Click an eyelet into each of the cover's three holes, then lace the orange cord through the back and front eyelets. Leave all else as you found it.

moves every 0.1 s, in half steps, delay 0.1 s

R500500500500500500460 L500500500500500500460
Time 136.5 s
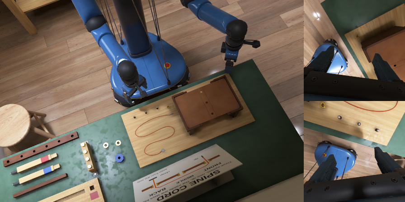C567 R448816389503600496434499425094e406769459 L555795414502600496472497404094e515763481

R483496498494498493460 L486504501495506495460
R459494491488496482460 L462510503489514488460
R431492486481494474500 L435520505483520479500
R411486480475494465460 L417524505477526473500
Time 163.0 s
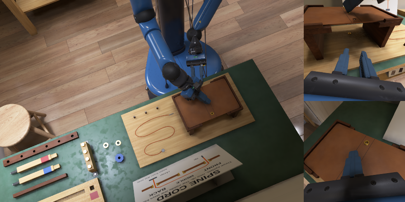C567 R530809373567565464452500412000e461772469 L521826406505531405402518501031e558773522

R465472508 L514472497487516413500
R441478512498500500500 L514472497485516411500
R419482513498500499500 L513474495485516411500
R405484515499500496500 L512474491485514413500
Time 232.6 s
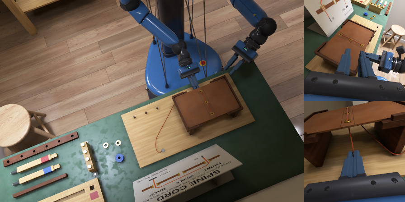C567 R519829397533535412407500464003e444772491 L550787398436553444434500575022e562772505

R490514527518500508500
R493506514
R497502505504500501500
R500500500
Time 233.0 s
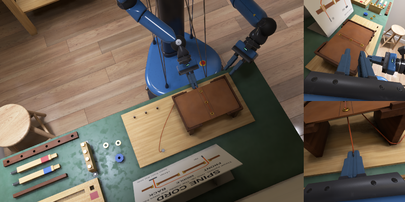C567 R517832401532545417407499464003e440771493 L550787398436553444434500575022e562772505

hold
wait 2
R500500500500500500540 L500500500500500500523
R500500500500500500540
R500498500500500500540
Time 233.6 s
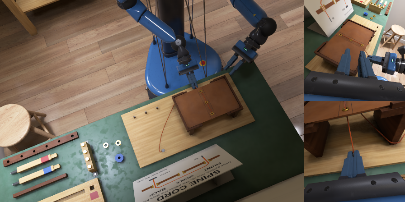C567 R517832401532546417407500464003e440771493 L550787398436553444434500575022e562772505

R500498500498500500540
R500500500500500500540
hold
hold
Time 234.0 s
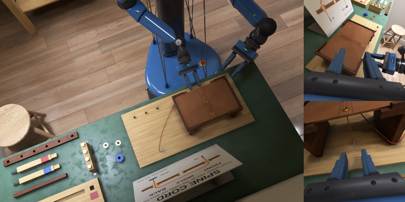C567 R517832401532546417407500464041e440771493 L550787398436553444434500575045e562772505

hold
R499498502 L501498504
R492490518 L505494521
R486480534504500501500 L512490540
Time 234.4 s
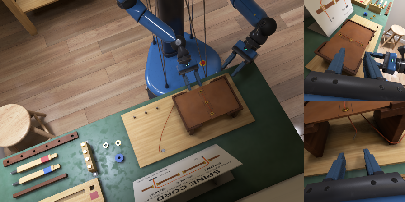C567 R517831402532546417407500464045e440771493 L550787399436553444434500575045e562772505

R478464538507500502500 L515488552
R473446535507500502500 L515486554
R470432528507500504500 L515486554
R468424522507500502500 L516488552
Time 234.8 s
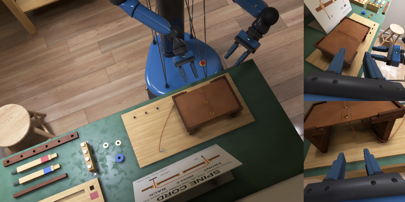C567 R512822410531550419407500464045e431768497 L554784410436553444434500575045e560773513

R469424518504500501500 L515490546
R473428515 L511492536
R479442513 L505494519
R484460510
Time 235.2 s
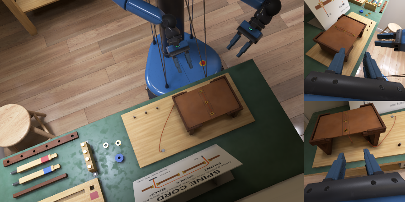C567 R506806414531553421407500464045e423763503 L557782419436553444434500575045e558773519

R491480504
hold
hold
hold
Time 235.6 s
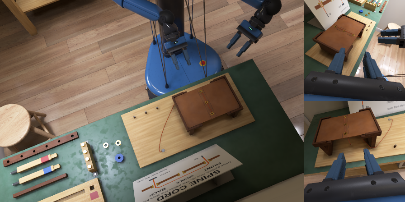C567 R504802415531553421407500464045e420762505 L557782419436553444434500575045e557773520

R500498500
R500498500
hold
hold
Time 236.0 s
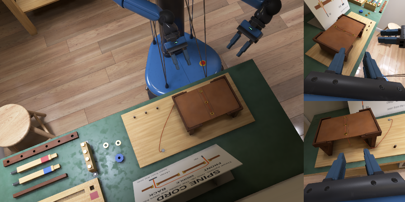C567 R504802415531553421407500464045e420762505 L557782419436553444434500575045e557773520

hold
hold
hold
hold
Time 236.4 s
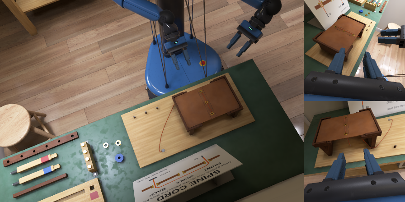C567 R504802415531553421407500464045e420762505 L557782419436553444434500575045e557773520

hold
hold
hold
hold
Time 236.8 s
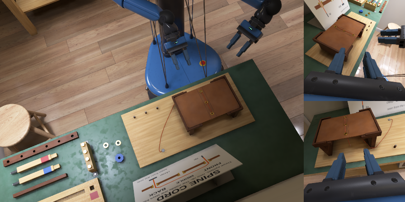C567 R504802415531553421407500464045e420762505 L557782419436553444434500575045e557773520

hold
hold
hold
hold
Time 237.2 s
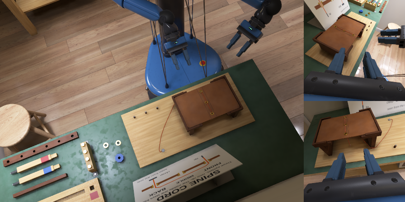C567 R504802415531553421407500464045e420762505 L557782419436553444434500575045e557773520

done
